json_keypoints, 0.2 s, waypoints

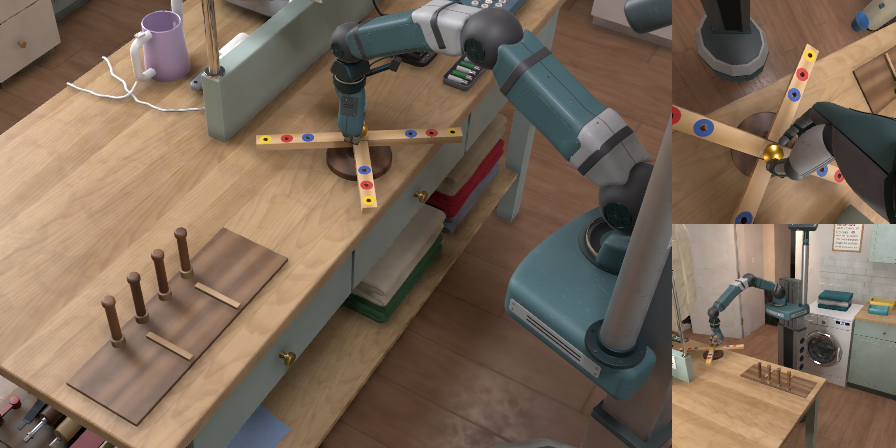R 693 10 99, 35 -49 -80, -46 65 -61, 16, tips 15 25 125, 15 68 125, 6 43 74. Camera -441 1053 1358, 53 -46 -71, -65 -76 1
{"arm": {"points": [651.0, 68.6, 194.9, 701.5, -2.0, 110.1, 685.3, 21.2, 88.5], "thumb": [15.0, 25.2, 124.8], "index": [15.1, 68.3, 125.4], "middle": [6.2, 43.4, 74.0]}}

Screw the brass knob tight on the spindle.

{"arm": {"points": [624.4, 37.3, 194.7, 700.0, -0.2, 108.2, 678.8, 10.2, 90.2], "thumb": [15.0, 32.2, 124.8], "index": [15.2, 63.3, 125.3], "middle": [5.7, 43.7, 73.4]}}
